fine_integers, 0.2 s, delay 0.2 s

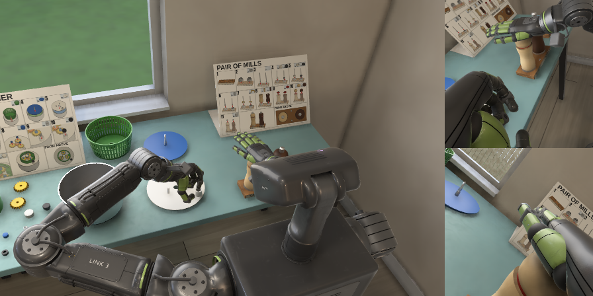R 544 -141 108, 47 7 -88, 87 14 47, 30, tips 55 104 74, 27 143 97, 5 153 102, -18 145 97, -39 121 88. L 367 105 219, -27 -28 -92, -71 70 0, 14, tips 18 -26 107, 17 -68 108, 6 -44 74, -10 -40 66, -22 -39 59. Base. Camera -336 341 1079, 68 -29 -67, -34 -94 6
54410,-14117,10794,17995,21050,5268,2959,5545,10377,7421,2660,14338,9660,464,15335,10174,-1789,14501,9736,-3934,12086,8796,36741,10522,21872,10721,-25481,2171,1428,1765,-2634,10653,1730,-6752,10766,615,-4374,7412,-964,-3988,6610,-2151,-3875,5949,0,0,0

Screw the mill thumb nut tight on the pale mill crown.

54608,-14789,8294,20036,18806,4779,2963,5524,10380,7429,2656,14298,9703,466,15344,10164,-1774,14453,9693,-3935,11992,8789,36882,10484,21820,10719,-25464,2153,1430,1762,-2619,10653,1729,-6755,10760,611,-4376,7424,-968,-3982,6612,-2131,-3872,5945,-6,4,-1
